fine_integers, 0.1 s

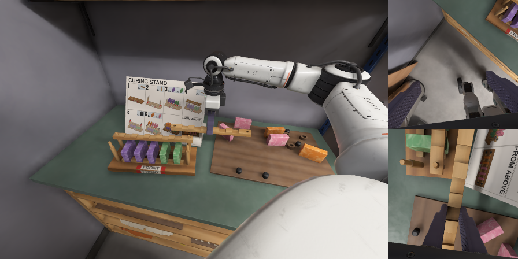R 482 -379 142, 0 0 -100, 73 -68 0, 23. L 480 215 404, 0 0 -100, 0 -100 0, 128. Base. Head -36 40. Camera 139 -50 533, 62 -45 -64, -59 -81 0
48194,-37860,14168,28811,12457,1,2298,48009,21535,40440,-31407,-3,-14,12800,0,0,0,-6267,6967

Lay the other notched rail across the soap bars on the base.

50280,-33446,15968,28770,12577,17,0,48015,21579,40434,-31420,-3,-7,12800,-16,7,-1,-6264,6966
